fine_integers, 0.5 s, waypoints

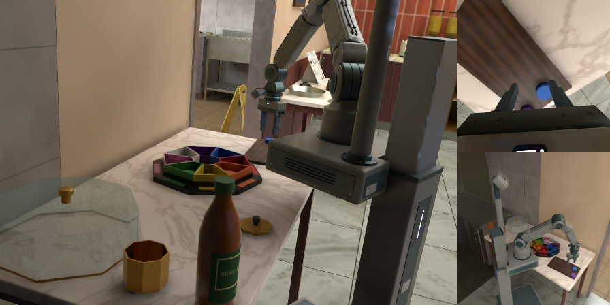R 499 -189 79, 0 1 -100, 99 -13 -1, 60. Base. Camera -608 1177 541, 66 -69 -31, -70 -71 8
49910,-18923,7863,-23483,-20659,-106,5961,0,0,0

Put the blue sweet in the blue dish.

51688,-23211,5427,-24957,-18896,-69,5961,-22,0,-3
